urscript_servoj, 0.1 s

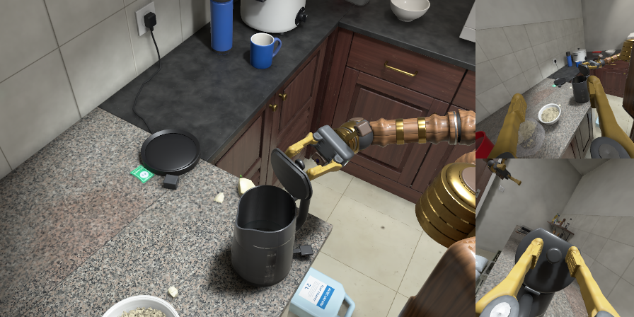R joints 102 149 58 119 6 -64 45, 201 -462 284, 82 50 27, 44 -86 26, 40. L joints 145 41 33 110 48 -52 64, 429 62 470, -2 -100 -7, -100 2 2, 100. Torso joints 427. Camera 460 76 921, -16 -66 -73, -98 21 2
servoj([1.7820, 2.6005, 1.0110, 2.0701, 0.1056, -1.1183, 0.7892]) # right
rq_move(153) # right
servoj([2.5365, 0.7182, 0.5796, 1.9194, 0.8296, -0.8994, 1.1237]) # left
rq_move(0) # left
set_torso([0.427])

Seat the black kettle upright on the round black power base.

servoj([1.7329, 2.6000, 1.0143, 2.0210, 0.1329, -1.2007, 0.7646]) # right
rq_move(127) # right
servoj([2.5379, 0.7181, 0.5796, 1.9195, 0.8297, -0.8994, 1.1249]) # left
